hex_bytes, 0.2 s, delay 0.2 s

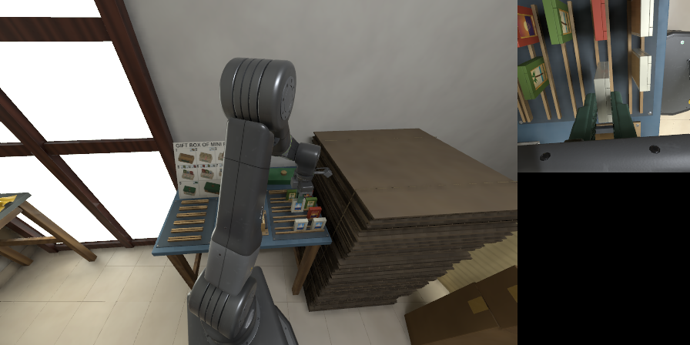R 174 557 504, 0 100 0, 8 0 -100, 15. Base. Camera 1530, 0 63 77, 100 0 0

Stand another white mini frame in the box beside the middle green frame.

5DB7F77E38047F3800EC9800800800
